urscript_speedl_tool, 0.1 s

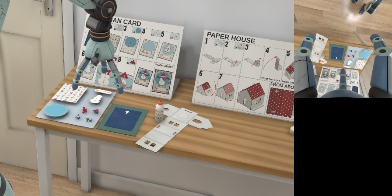R -110 747 1368, 0 100 1, -82 0 58, 142, tips 0 -82 147, 71 41 147, -71 41 147. Base. Camera 1014, 3 50 86, 100 -5 0

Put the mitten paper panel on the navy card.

speedl(in_tool([0.000, 0.000, 0.000, 0.00, 0.00, 0.00]), a=5)
rq_move(0)
set_thumb([0.000, 0.000, 0.000])
set_index([0.000, 0.000, 0.000])
set_middle([0.000, 0.000, 0.000])
set_base([0.194, 0.046, 0.00])
